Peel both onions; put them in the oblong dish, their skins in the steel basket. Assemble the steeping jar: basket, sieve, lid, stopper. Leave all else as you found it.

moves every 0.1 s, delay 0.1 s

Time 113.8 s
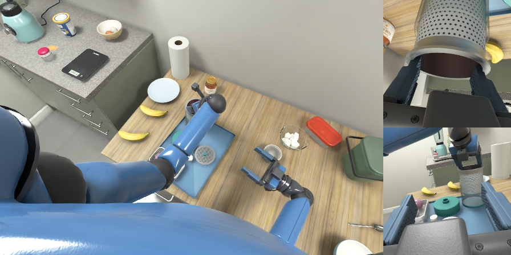C560 R556676315422487562562499578094e550652227 L504689385470579554413501451073e473644290

L500520499
L500513499
L500506499
hold
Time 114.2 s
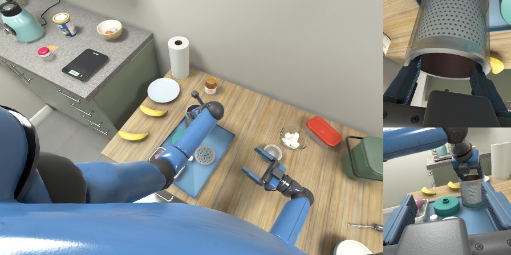C560 R556676315422487562562499578094e550652227 L504697385470579554413500451073e473644290

hold
hold
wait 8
L500502500500500499490
L500502500500500499490
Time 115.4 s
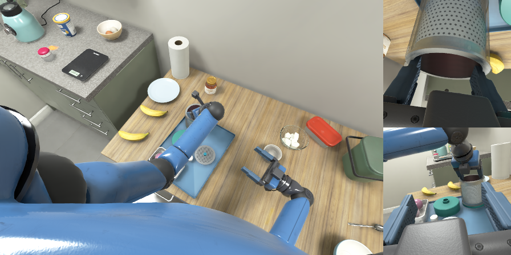C560 R556676315422487562562499578094e550652227 L504697385470579554413500451073e473644290

L500502500500500500490
L499502500500500500489
hold
L500499500
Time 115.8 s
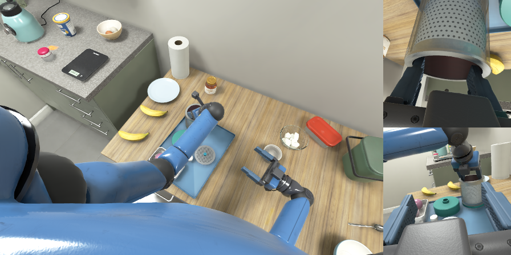C560 R556676315422487562562499578094e550652226 L504698385470579554413500451062e473644290

hold
hold
hold
L500493500
L500485499
